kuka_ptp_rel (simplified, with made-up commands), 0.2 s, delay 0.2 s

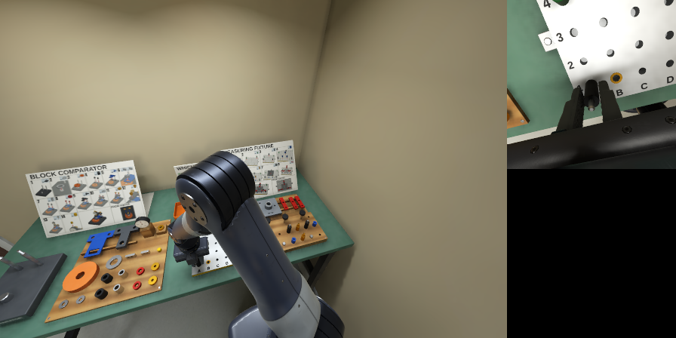R joints -41 40 100 1 40 40, 367 266 21, -1 0 -100, 0 -100 0, 23. Torso joints 545. Base. Camera 24 133 706, 76 -20 -61, -25 -97 0

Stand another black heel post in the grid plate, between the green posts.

PTP_REL {A1 0.75, A2 -4.39, A3 -0.16, A4 -0.03, A5 4.55, A6 -0.70}
